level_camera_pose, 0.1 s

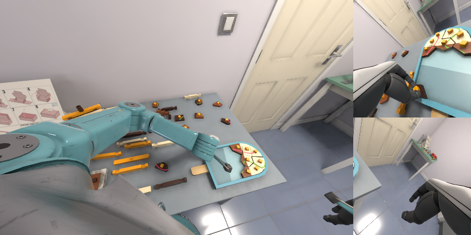R 473 458 34, 0 100 0, 91 0 42, 18, tips 16 24 125, 15 70 125, 7 44 74. L 149 508 262, 0 100 0, -51 0 -86, 5, tips 15 -32 125, 16 -60 126, 7 -44 69. Base. Head 32 46. Camera 551, 0 72 69, 100 0 0
R618614259500600500591500542018t500500500i500500500m500500500 L537627315500600500449500414005t500500500i500500500m500500500 B500500500 E500500

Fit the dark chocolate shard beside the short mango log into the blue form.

R618614258500600500591500542018 L537624315500600500448500414008t500503500i500497500
